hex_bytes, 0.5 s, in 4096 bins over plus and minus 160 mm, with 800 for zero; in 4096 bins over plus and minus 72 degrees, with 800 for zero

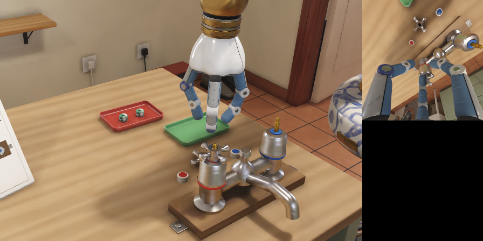R 70 399 707, -1 100 -1, 81 0 -59, 36, tips 0 -27 147, 22 13 147, -21 13 146. Camera 556, 2 50 87, 100 -4 0

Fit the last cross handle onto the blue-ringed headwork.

AB35F0C3080980580DBE0800800800800800800800800800
